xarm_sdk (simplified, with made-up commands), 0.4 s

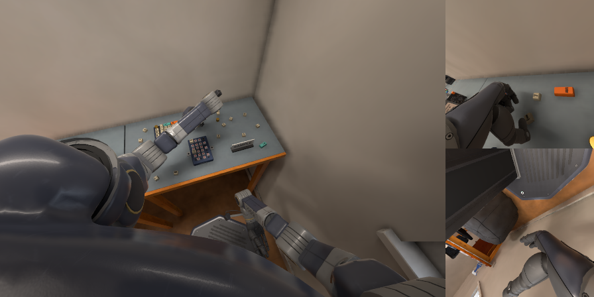R 108 -149 656, -73 -62 27, -19 -19 -96, 96, tips 15 -12 123, 21 106 124, 4 106 125, -13 107 122, -28 104 102. L 542 341 822, 0 6 -100, -15 -99 -6, 21, tips 17 -22 107, 17 -71 108, 7 -44 74, -10 -40 66, -21 -39 60. Base. Camera 98 24 1438, 48 18 -86, 34 -94 0
right.set_servo_cartesian([108.1, -149.0, 656.1, -74.4, 1.3, 130.8])
right.set_gripper_position(850)
right.move_thumb(15.0, -12.0, 123.1)
right.move_index(21.1, 105.7, 124.2)
right.move_middle(4.0, 106.3, 125.3)
right.move_ring(-12.5, 106.7, 121.6)
right.move_little(-28.1, 104.4, 102.2)
left.set_servo_cartesian([542.2, 340.7, 822.2, -176.4, 0.3, -8.7])
left.set_gripper_position(182)
left.move_thumb(17.1, -22.1, 106.7)
left.move_index(16.7, -71.3, 107.8)
left.move_middle(6.7, -43.8, 74.2)
left.move_ring(-9.9, -40.0, 66.4)
left.move_little(-21.4, -38.9, 59.8)
base.move(0.0, 0.0, 0.0)

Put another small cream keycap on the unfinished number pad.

right.set_servo_cartesian([108.0, -148.9, 656.1, -74.4, 1.3, 130.8])
left.set_servo_cartesian([548.6, 329.1, 809.3, -176.6, 0.0, -7.9])
left.move_thumb(17.0, -21.9, 106.7)
left.move_ring(-9.9, -40.0, 66.7)
left.move_little(-21.1, -39.1, 59.3)
base.move(0.0, -0.3, 0.0)
